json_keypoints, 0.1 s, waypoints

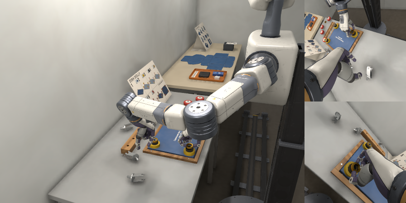R 344 158 55, 0 0 -100, 97 24 0, 18, tips 17 25 106, 17 70 108, 6 45 65, -10 42 58, -21 41 52. L 492 379 184, 11 22 -97, 41 88 25, 28, tips 15 -17 124, 15 -76 125, 6 -44 74, -10 -40 66, -21 -39 59. Base. Camera 88 1218 847, 35 -83 -44, -93 -37 -4
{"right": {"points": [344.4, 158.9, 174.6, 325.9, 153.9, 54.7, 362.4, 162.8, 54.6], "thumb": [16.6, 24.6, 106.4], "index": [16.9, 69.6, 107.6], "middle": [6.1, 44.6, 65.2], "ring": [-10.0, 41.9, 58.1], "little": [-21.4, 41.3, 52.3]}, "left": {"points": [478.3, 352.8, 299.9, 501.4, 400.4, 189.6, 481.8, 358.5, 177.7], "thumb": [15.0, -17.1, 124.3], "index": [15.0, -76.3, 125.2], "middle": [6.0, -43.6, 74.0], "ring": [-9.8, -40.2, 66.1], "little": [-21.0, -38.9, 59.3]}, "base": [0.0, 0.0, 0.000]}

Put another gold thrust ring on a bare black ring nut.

{"right": {"points": [344.6, 158.6, 168.4, 333.5, 155.3, 48.4, 355.3, 160.6, 48.3], "thumb": [16.5, 27.8, 105.5], "index": [17.0, 65.5, 106.3], "middle": [6.1, 44.6, 65.3], "ring": [-10.1, 41.9, 58.2], "little": [-21.6, 41.5, 52.1]}, "left": {"points": [478.4, 352.8, 300.1, 501.6, 400.7, 189.9, 481.7, 358.1, 177.8], "thumb": [15.3, -16.9, 124.3], "index": [15.2, -75.7, 125.1], "middle": [5.7, -43.8, 74.0], "ring": [-9.8, -40.4, 65.7], "little": [-20.6, -38.9, 59.4]}}
